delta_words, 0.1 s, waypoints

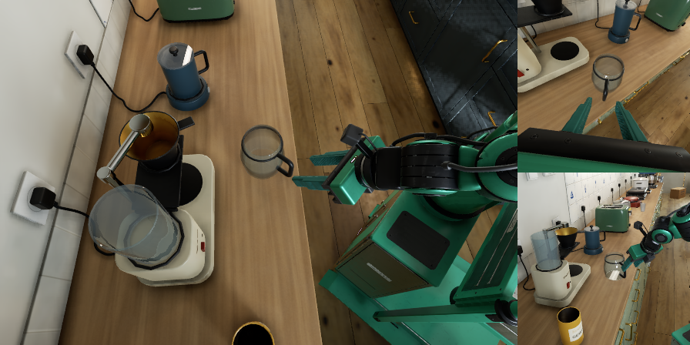R 99 574 292, -48 79 39, 64 1 77, 56. Camera 697, -2 89 45, 100 2 0

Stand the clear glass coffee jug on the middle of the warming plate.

R left 1 tipaway 0
